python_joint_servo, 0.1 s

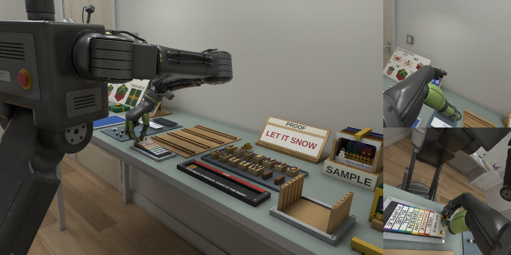R joints 85 24 -105 96 -58 69 91, 339 -30 863, 0 -1 -100, -86 51 0, 6, tips 15 36 124, 24 57 125, 6 57 124, -10 43 55, -22 42 51. L joints 41 29 -8 135 34 -88 79, 495 151 1175, 51 -69 -51, -86 -43 -26, 96, tips 15 12 123, 21 -106 124, 4 -106 125, -13 -107 122, -28 -104 102. Torso joints 415. Base. Camera -461 -714 1229, 83 48 -30, 51 -86 4
right.servo_j([1.486, 0.425, -1.830, 1.679, -1.007, 1.207, 1.592])
right.gripper.move(0.006)
right.move_thumb(0.015, 0.036, 0.124)
right.move_index(0.024, 0.057, 0.125)
right.move_middle(0.006, 0.057, 0.124)
right.move_ring(-0.010, 0.043, 0.055)
right.move_little(-0.022, 0.042, 0.051)
left.servo_j([0.721, 0.501, -0.141, 2.352, 0.594, -1.527, 1.374])
left.gripper.move(0.096)
left.move_thumb(0.015, 0.012, 0.123)
left.move_index(0.021, -0.106, 0.124)
left.move_middle(0.004, -0.106, 0.125)
left.move_ring(-0.013, -0.107, 0.122)
left.move_little(-0.028, -0.104, 0.102)
torso.move(0.415)
base.move(0.000, 0.000, 0.000)

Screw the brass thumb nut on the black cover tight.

right.servo_j([1.485, 0.400, -1.827, 1.654, -1.002, 1.251, 1.538])
right.gripper.move(0.000)
right.move_thumb(0.014, 0.036, 0.124)
right.move_index(0.024, 0.056, 0.125)
right.move_middle(0.006, 0.056, 0.124)
right.move_ring(-0.010, 0.044, 0.055)
right.move_little(-0.021, 0.041, 0.051)
left.servo_j([0.720, 0.501, -0.140, 2.352, 0.595, -1.527, 1.373])
